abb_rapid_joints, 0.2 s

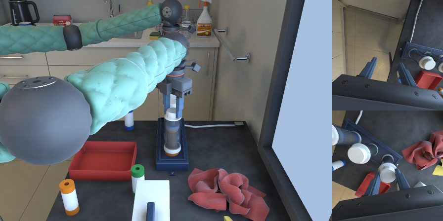R joints 95 15 -96 83 -85 86 -154, 839 104 979, 0 0 -100, 66 -75 0, 41. L joints 72 51 -56 86 76 -108 24, 869 445 1024, 0 0 -100, -9 -100 0, 59. Torso joints 634. Camera 743 -679 1416, 8 87 -48, 100 -9 0
T_ROB_R: MoveAbsJ [95.2,14.9,-96.1,82.7,-84.8,85.5,-153.9], vmax, fine, tool0;
T_ROB_R: g_MoveTo 40.5;
T_ROB_L: MoveAbsJ [72.1,51.1,-56.1,86.0,76.5,-107.9,23.9], vmax, fine, tool0;
T_ROB_L: g_MoveTo 59.0;
Set_torso [634.0];

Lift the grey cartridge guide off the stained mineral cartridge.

T_ROB_R: MoveAbsJ [96.0,15.0,-95.5,82.8,-84.2,86.3,-153.9], vmax, fine, tool0;
T_ROB_R: g_MoveTo 30.8;
T_ROB_L: MoveAbsJ [72.1,51.1,-56.0,86.0,76.5,-107.9,23.9], vmax, fine, tool0;
